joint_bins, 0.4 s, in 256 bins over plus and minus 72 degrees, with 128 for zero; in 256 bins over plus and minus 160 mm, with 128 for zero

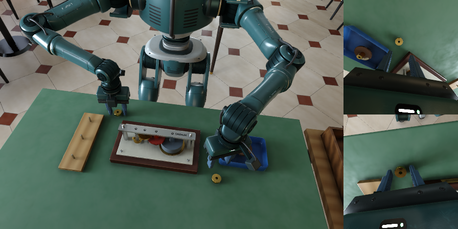R joints 75 50 -95 120 -107 80 -115, 365 -181 868, -1 0 -100, -11 99 1, 46. L joints 81 29 -76 66 -100 95 59, 583 203 968, 0 -3 -100, 41 -91 3, 46. Torso joints 414. Base. Camera 924 87 1586, -62 -6 -78, -13 99 3

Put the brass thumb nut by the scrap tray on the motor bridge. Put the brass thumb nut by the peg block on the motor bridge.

128 128 128 128 128 128 128 107 120 127 125 122 123 118 134 106 128 128 128 128
